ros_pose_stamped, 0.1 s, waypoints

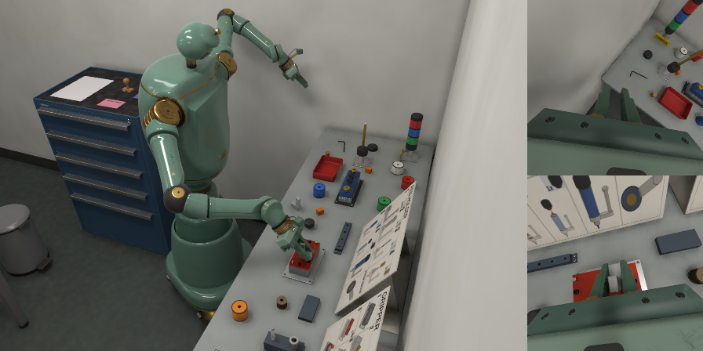R 631 -354 82, 67 -2 -74, -2 -100 0, 19. L 344 526 277, 60 26 -76, 41 -91 1, 19. Base. Camera 903 -1342 1157, -32 74 -59, 93 37 -4
right_pose: {position: {x: 0.6309, y: -0.3536, z: 0.0818}, orientation: {x: 0.933, y: -0.008, z: 0.360, w: 0.005}}
right_gripper: {position: 0.0193}
left_pose: {position: {x: 0.3443, y: 0.5256, z: 0.2770}, orientation: {x: -0.916, y: -0.201, z: -0.340, w: 0.067}}
left_gripper: {position: 0.0187}
base: {forward: 0.0000, left: 0.0000, turn_left: 0.000}

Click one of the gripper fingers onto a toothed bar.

right_pose: {position: {x: 0.6304, y: -0.3530, z: 0.0775}, orientation: {x: 0.933, y: -0.013, z: 0.359, w: 0.008}}
right_gripper: {position: 0.0000}
left_pose: {position: {x: 0.3435, y: 0.5256, z: 0.2772}, orientation: {x: -0.916, y: -0.203, z: -0.339, w: 0.070}}
base: {forward: -0.0004, left: 0.0001, turn_left: 0.000}
